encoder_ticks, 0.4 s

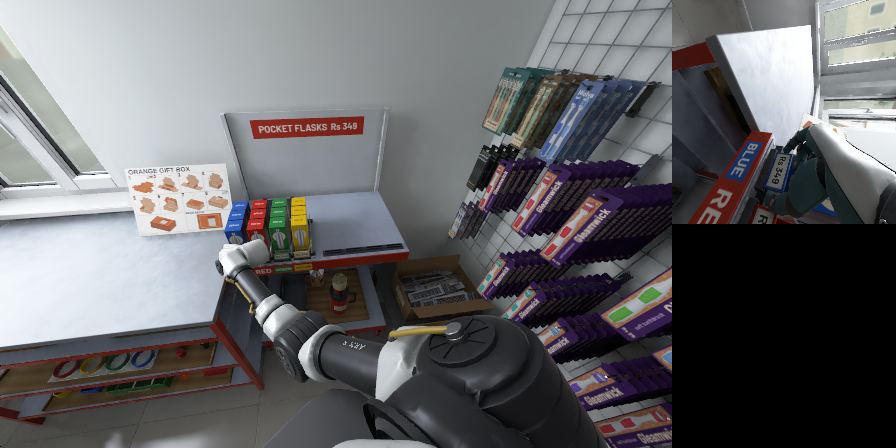R joints 38 -10 56 5 -41 -72, 702 -133 36, 57 -36 -74, 54 84 1, 40, tips 15 9 124, 15 85 125, 6 44 74, -10 41 64, -22 40 58. Torso joints 422. Base. Head -40 40. Camera 60 -57 674, 58 -49 -65, -64 -77 0
2476,1939,2686,2103,1585,1231,40,15,9,124,15,85,125,6,44,74,-10,41,64,-22,40,58,422,0,0,2048,1593,2505

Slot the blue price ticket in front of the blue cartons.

2476,1940,2710,2108,1560,1225,40,14,9,124,15,85,125,6,44,74,-10,40,65,-21,39,60,422,0,0,2048,1595,2505
